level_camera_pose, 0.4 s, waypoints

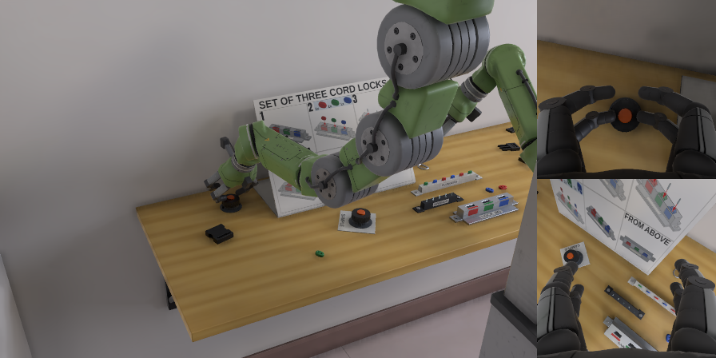R 388 613 1298, -52 81 28, 48 0 88, 126, tips 18 -74 147, 18 74 147, -18 74 147, -18 -74 147. L -119 763 1277, -33 81 48, 82 0 57, 27, tips 18 21 130, 18 -21 130, -18 -22 130, -18 22 130. Base. Camera 801, -1 50 87, 100 1 0
R597653574448581528548500588126t500500500i500500500m500500500r500500500 L470691569467581548582500557027t500500500i500500500m500500500r500500500 B500500500

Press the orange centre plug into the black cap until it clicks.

L470685569467581548582500557027i500500501m500500501
